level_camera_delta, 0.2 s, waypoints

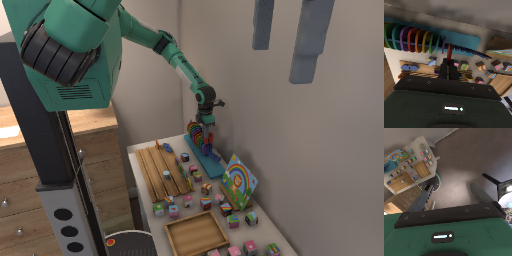R 96 89 308, 0 100 0, 11 0 -99, 110. L 53 715 1120, 0 100 0, 36 0 -93, 5. Base. Camera 889, -1 52 86, 100 2 0

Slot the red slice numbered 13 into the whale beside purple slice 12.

R500500500 L500514500500500500495 B500500500
